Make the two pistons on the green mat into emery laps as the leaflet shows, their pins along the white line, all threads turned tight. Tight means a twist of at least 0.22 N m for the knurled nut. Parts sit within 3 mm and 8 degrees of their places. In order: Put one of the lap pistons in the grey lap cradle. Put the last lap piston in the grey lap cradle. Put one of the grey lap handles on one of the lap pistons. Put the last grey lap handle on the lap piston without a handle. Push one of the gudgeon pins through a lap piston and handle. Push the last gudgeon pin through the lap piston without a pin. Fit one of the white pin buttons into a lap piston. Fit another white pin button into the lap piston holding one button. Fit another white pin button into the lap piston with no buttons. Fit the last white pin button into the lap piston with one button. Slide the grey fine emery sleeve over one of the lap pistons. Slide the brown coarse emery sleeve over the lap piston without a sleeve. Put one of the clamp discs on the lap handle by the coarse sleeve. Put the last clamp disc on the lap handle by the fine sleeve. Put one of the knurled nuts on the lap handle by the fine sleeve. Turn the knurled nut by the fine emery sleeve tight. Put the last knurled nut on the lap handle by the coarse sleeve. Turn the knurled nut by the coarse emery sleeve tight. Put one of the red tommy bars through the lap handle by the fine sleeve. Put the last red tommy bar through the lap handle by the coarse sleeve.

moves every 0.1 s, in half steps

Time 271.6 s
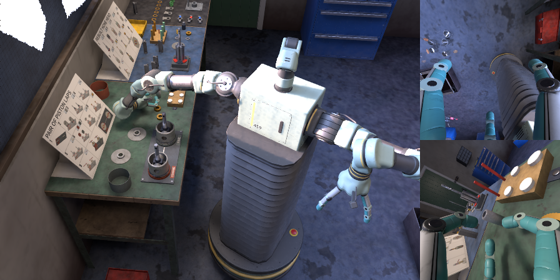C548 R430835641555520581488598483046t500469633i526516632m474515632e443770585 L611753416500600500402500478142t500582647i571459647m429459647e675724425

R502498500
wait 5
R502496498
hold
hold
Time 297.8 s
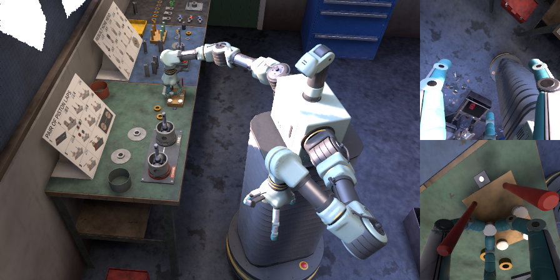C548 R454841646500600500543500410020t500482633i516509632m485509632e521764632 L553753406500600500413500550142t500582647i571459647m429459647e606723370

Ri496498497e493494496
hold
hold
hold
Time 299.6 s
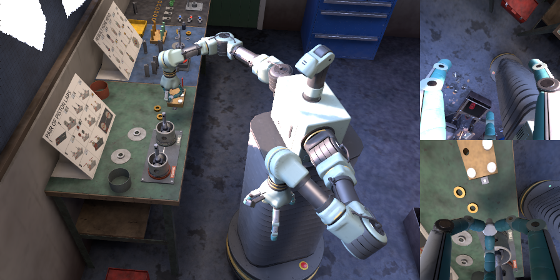C548 R458813603499600502571502429019t500482632i516509632m485508633e522752634 L552753406500600500413500550142t500582647i571459647m429459647e606724370

R519434351504440499500
R519434351504436499500t500503498i496498497m504497497
R521436351504434499500
R521438351504434499500
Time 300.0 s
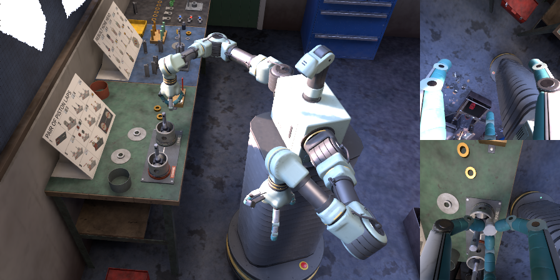C548 R461804581498600504589504454020t500482632i516509631m485508633e512749625 L553753406500600500413500550142t500582647i571459647m429459647e606724370

R519452349504438499500i496498498
R519474351505442497500
R517526367505448497500
R515576391504454499500
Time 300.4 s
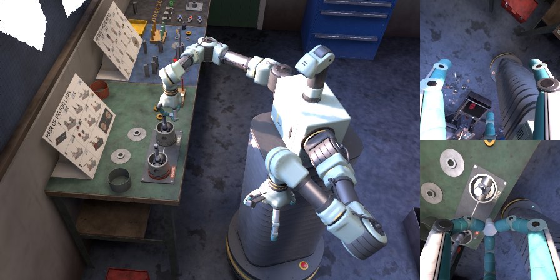C548 R464798554497600507600503491020t500482632i516509631m485508632e501746610 L553753405500600500413500550142t500582647i571459647m429459647e606724370

R512620423502460498500
R508642451500468498500
R508646473500474498500t500504498i495497497m505496497
R505640487500480500500t500505497i494496496m506495496
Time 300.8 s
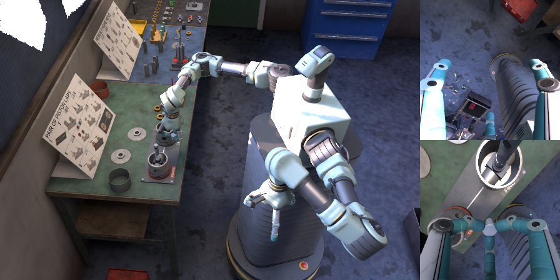C548 R465819543498600508599502512020t500482632i516509631m485508632e498761602 L553753405500600500413500550142t500582647i571459647m429459647e606724370

R505620495500486500500
R504598499500490502500m507496496
R502568500
R502544500t500503498i497498498m505497497
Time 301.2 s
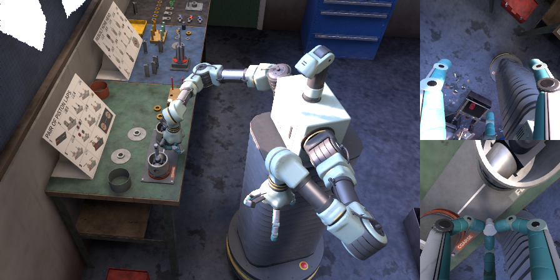C548 R465837542497600508598501519019t500482632i516508631m485508632e500773600 L553753405500600500413500550142t500582647i571459647m429459647e606724370

R502522500
hold
Rt500504499m504497498
hold
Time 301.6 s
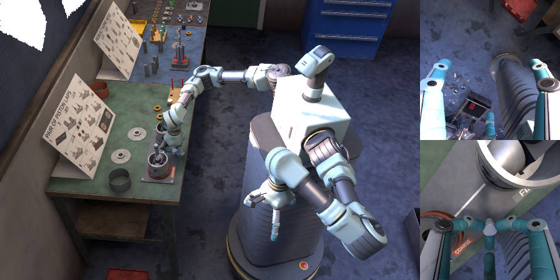C548 R465840542496600508598502519020t500482632i516509631m485508632e500775600 L553753405500600500413500550142t500582647i571459647m429459647e606724370

hold
hold
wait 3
R501498504
hold
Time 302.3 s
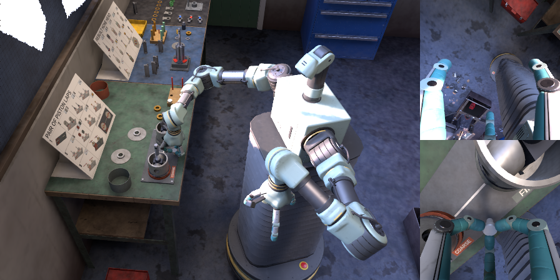C548 R465840542496600508598502519020t500482633i516509631m485508633e500775600 L553753405500600500413500550142t500582647i571459647m429459647e606724370

R501498504
hold
hold
R500506502493500496500
R497514504487500493500
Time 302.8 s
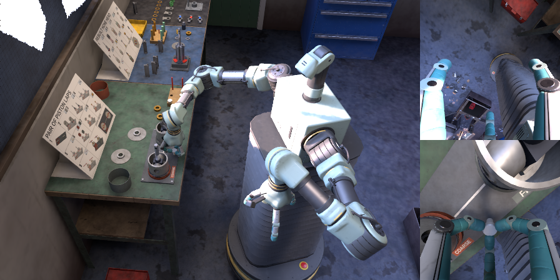C548 R465841542497600506598501519020t500482633i516509631m485508633e501775600 L553753405500600500413500550142t500582647i571459647m429459647e606724370

R497514504487500493500
hold
hold
hold
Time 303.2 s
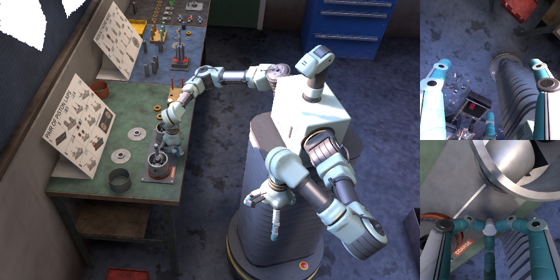C548 R465842542500600501598500519020t500482633i516509631m485508633e502777601 L553753405500600500413500550142t500582647i571459647m429459647e606724370

Rt500505497i496497498m506496496
Ri495496498
Rt500503498i497498498m503498498
Rt500500501i499500500m500500501
Rt500498500i501501500m498501500
Rt500497500i503501500m497501500
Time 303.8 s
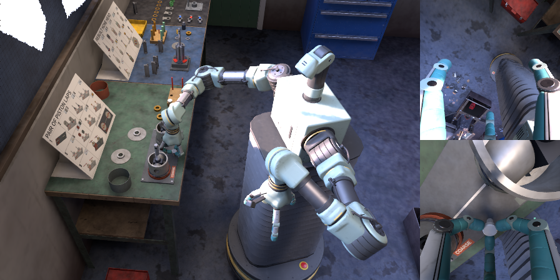C548 R465842542500600501598500519022t500481633i517509631m484509633e502777601 L553753405500600500413500550142t500582647i571459647m429459647e606724370

Rt500496500i504502500m497502500
Rt500492500i507504500m492505500
Rt500492500i506504501
hold
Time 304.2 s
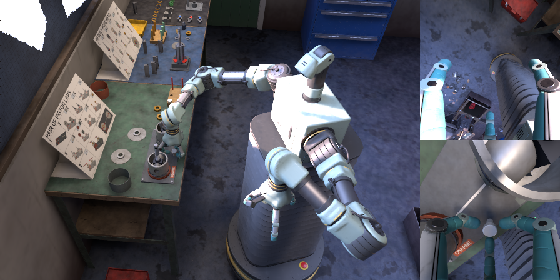C548 R465843542500600501598500519037t500473633i523513632m477513633e502777601 L553753405500600500413500550142t500582647i571459647m429459647e606724370

hold
Rm499501500
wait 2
R502496502498500508500
R502496502496500518500
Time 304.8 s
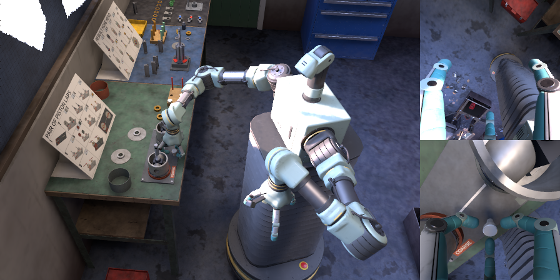C548 R465842542498600501598502519041t500471633i525514632m475514633e502777602 L553753405500600500413500550142t500582647i571459647m429459647e606724370

R504496503493500533500
R504494501489500551500
R504494503487500563500
R502492500485498570500
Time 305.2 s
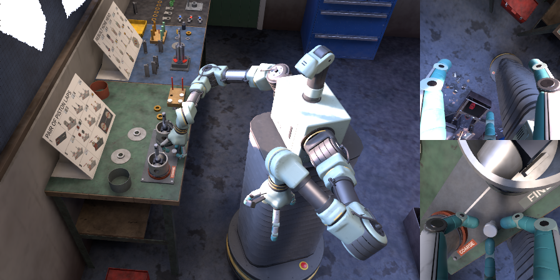C548 R464842542470595496594530518041t500471633i525514632m475514633e507780609 L553753405500600500413500550142t500582647i571459647m429459647e606724370

R502492500485498572500
R502492500485498574500
R502492500485500574500
R500494500485500574500
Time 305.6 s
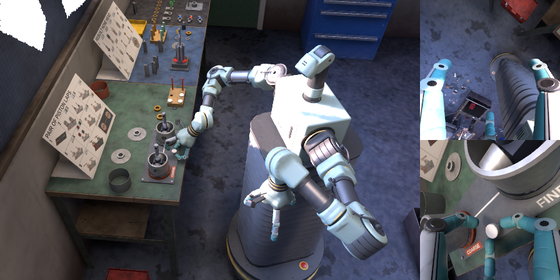C548 R463841542435575489573566514041t500471633i525514632m475514633e517788616 L553753405500600500413500550142t500582647i571459647m429459647e606724370

R500494500485500570500
R500494500486498567500
R502494500488498557500
R502494500491498545500
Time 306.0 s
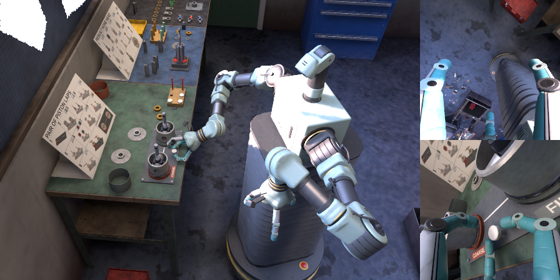C548 R462840542413546484546589509041t500471633i525514632m475514633e526797619 L553753405500600500413500550142t500582647i571459647m429459647e606724370

R502496500494498529500
hold
R500496500498500508500
hold
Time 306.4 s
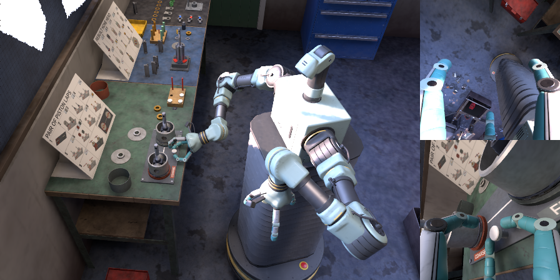C548 R462839542409538483537593507041t500471633i525514632m475514633e529799619 L553753405500600500413500550142t500582647i571459647m429459647e606724370

hold
R502498502
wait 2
R502496502t500506500i496498500m504497500
R502494502
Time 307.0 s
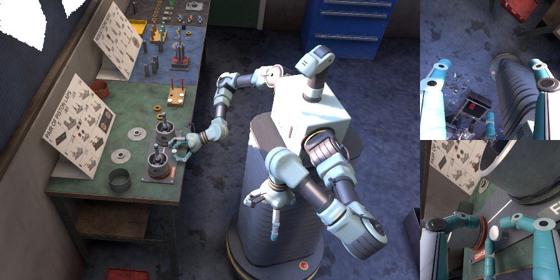C548 R462839542409537483536593507039t500472633i524514632m476514633e529800619 L553753405500600500413500550142t500582647i571459647m429459647e606724370

Rt500505500i496498500m505498500
Rt500503500i496498500m505498500
Rt500503500i496498500m505498500
Rt500503500i496498500m504497500
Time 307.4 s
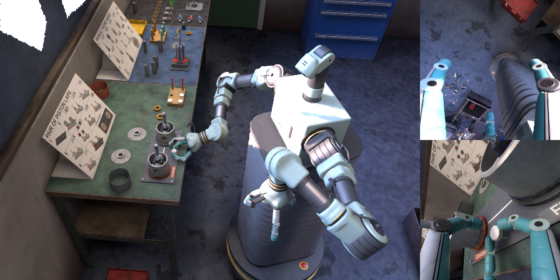C548 R462839542409537483536593507028t500478633i519511633m481511633e529799619 L553753405500600500413500550142t500582647i571459647m429459647e606724370

Rt500503500i500501500m500500499
Rt500504500i501501500
Rt500504500
Rt500504500
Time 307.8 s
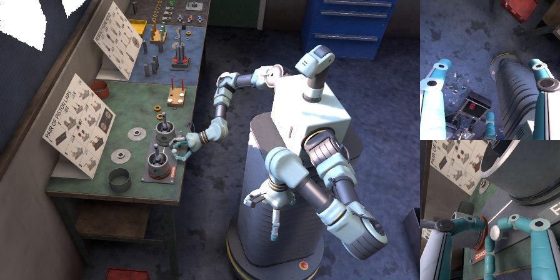C548 R462839542409537483536593507025t500483633i520512633m481511632e529799619 L553753405500600500413500550142t500582647i571459647m429459647e606724370

Rt500504499
Rt500504500
Rt500503500
Rt500503500
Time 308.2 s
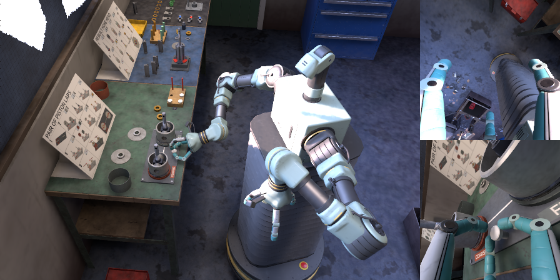C548 R462839542409537483536593507022t500488633i520512633m481511632e529799619 L553753405500600500413500550142t500582647i571459647m429459647e606724370

Rt500504500
Rt500504500
Rt500504500
Rt500504500
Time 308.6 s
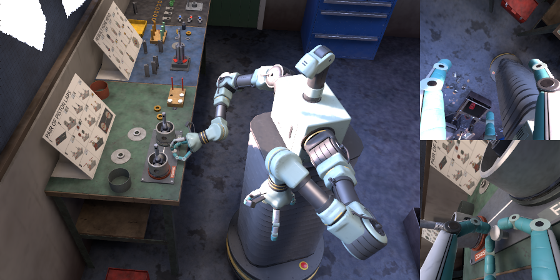C548 R462839542409537483536593507019t500492633i520512633m481511632e529799619 L553753405500600500413500550142t500582647i571459647m429459647e606724370

Rt500500499i498499499
Rt500501498i495497497m504498498
Rt500504496i491495494m508495495
Rt500506495i489494493m511494493
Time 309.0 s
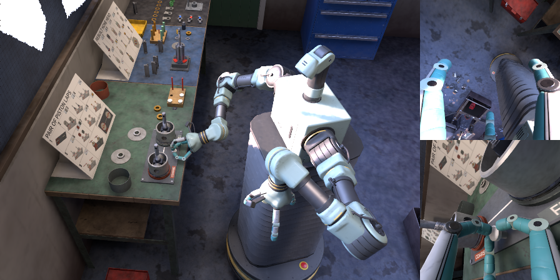C548 R462839542409537483536593507015t500495630i518509631m482509631e529799619 L553753405500600500413500550142t500582647i571459647m429459647e606724370

Rt500504497
Rm510497495
R502494500i491497496
R502480500i491498496
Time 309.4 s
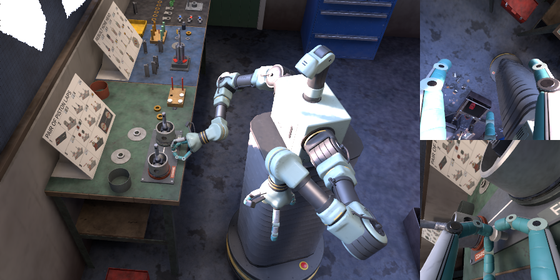C548 R462839542409537483536593507011t500497629i517507630m483508631e529799619 L553753405500600500413500550142t500582647i571459647m429459647e606724370

R500462502496502497500
R498440502486506487500
R494428501473514472500
R490436500455528452500
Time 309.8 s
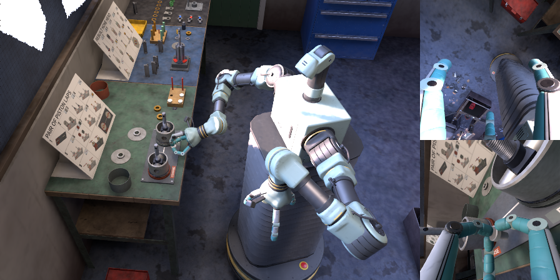C548 R461830542412544483545589497011t500497629i517508631m483508631e527796620 L553753405500600500413500550142t500582647i571459647m429459647e606724370

R486454497442542435500
R484472497436554425500
R485484495437564421500
R487492495443572421500i490498495
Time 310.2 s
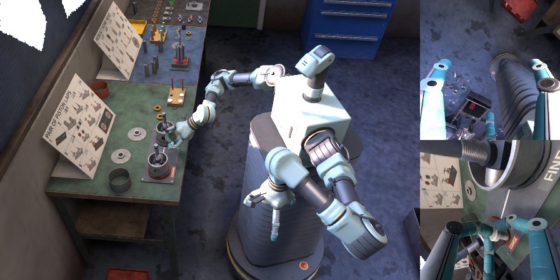C548 R458826542431572488567556452011t500497629i517508631m483508631e521793617 L553753405500600500413500550142t500582647i571459647m429459647e606724370

R487496495449578420500e439472449
R487500495457584422500
R484502497464588425500
R485504495472592427500t500501499
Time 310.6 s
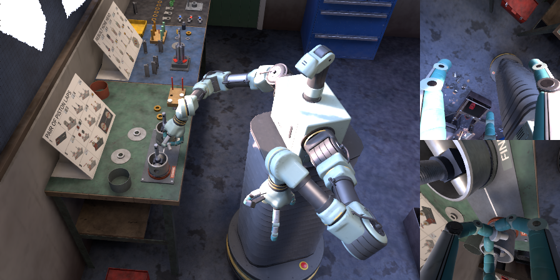C548 R456828541463593493549513414011t500497629i517508631m483508631e511788608 L553753405500600500413500550142t500582647i571459647m429459647e606724370

R482508496482594429500
R478512496491590435500
R474518497497578444500
R472522496501550464500
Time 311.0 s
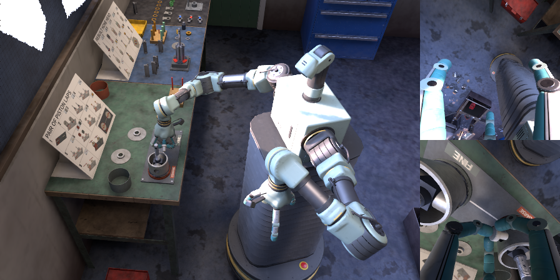C548 R453831540496600497503497400012t500497629i517508631m483508631e502781597 L552753405500600500413500550142t500582647i571459647m429459647e606724370

R474522497502526482500
R484514499
hold
R500500502
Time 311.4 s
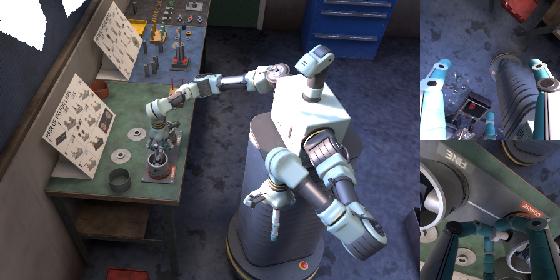C548 R451833540501600498496498400012t500497629i517508631m483508631e499780591 L553753405500600500413500550142t500582647i571459647m429459647e606724370

hold
Rt500501500
hold
Ri490499495
hold
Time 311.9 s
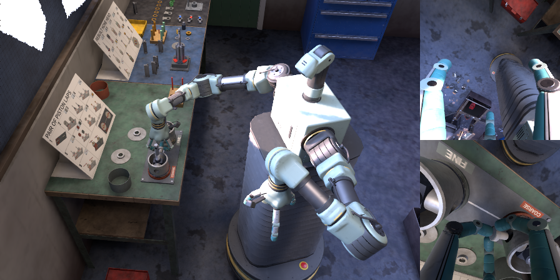C548 R450833540501600498496498400012t500497629i517508631m482508631e499781591 L553753405500600500413500550142t500582647i571459647m429459647e606724370

hold
R502502498494502501500
R501506496489504502500
R500512492479504502500
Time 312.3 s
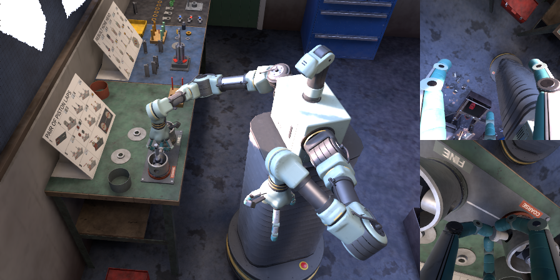C548 R451834539501600496496496400012t500497629i517508631m482508631e500781592 L553753405500600500413500550142t500582647i571459647m429459647e606724370

R500514488473504503500
R500514488469502504500
R500512490469502504500
R501508494473500503500
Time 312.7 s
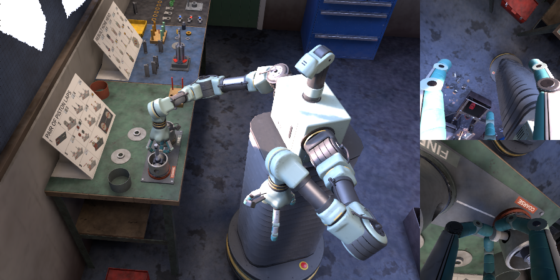C548 R450837537499598480494480402012t500497629i517508631m482508631e503786595 L553753405500600500413500550142t500582647i571459647m429459647e606724370

R501504496481500502500
R500500498489500502500
hold
R502498500
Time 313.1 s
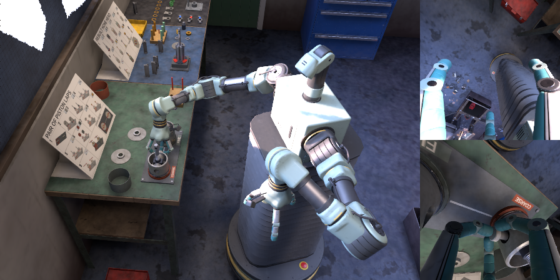C548 R450837536498596472494472404012t500497629i517508631m482508631e505788597 L553753405500600500413500550142t500582647i571459647m429459647e606724370

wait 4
R502498500m510498495
R502498498498502500500
R503498495
R504498493
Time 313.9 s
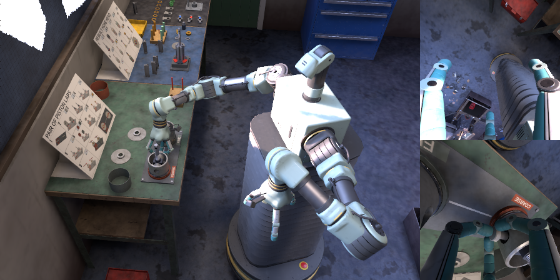C548 R450838536498596471493471404012t500497629i517508631m482508631e505789597 L553753405500600500413500550142t500582647i571459647m429459647e606724370

R502498490
R502498488
R500498488
R500498490i489499495
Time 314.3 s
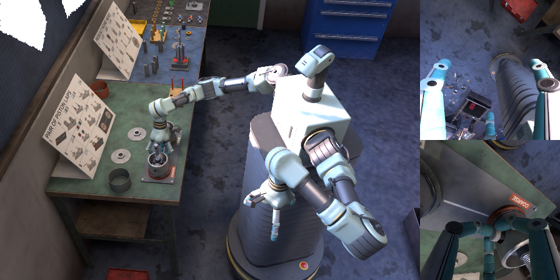C548 R450838533498596471493471405012t500497629i517508631m482508631e505789596 L553753405500600500413500550142t500582647i571459647m429459647e606724370

R500498492
hold
Rm511498494
hold
R502498500
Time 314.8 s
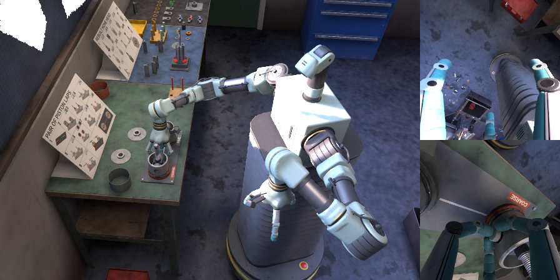C548 R450838532498596471493471405011t500497629i517508631m482508631e505789595 L553753405500600500413500550142t500582647i571459647m429459647e606724370

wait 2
Ri503502499m497502499
hold
Ri506504504m494504504
Ri506505503m494505503
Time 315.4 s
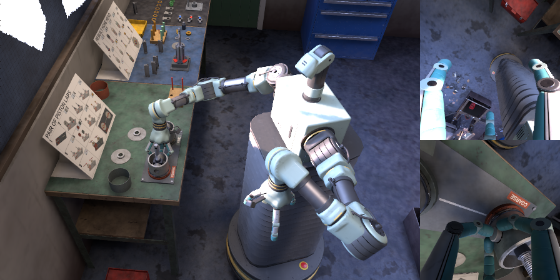C548 R450838532498596471493471405016t500497629i520510631m479510631e505789595 L553753405500600500413500550142t500582647i571459647m429459647e606724370

Rt500499500i506505503m494505503
Ri506505503m494506503
Ri506505503m494506503
Ri506505502m494506502
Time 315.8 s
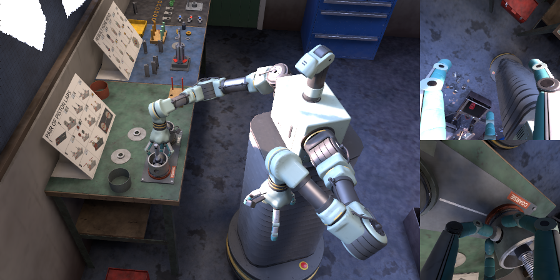C548 R450838532498596471493471405029t500497629i528515635m472515635e505789595 L553753405500600500413500550142t500582647i571459647m429459647e606724370

Ri507505502m494506502
Ri507505502m493506502
Ri507505502m493505502
Ri507505501m493505501
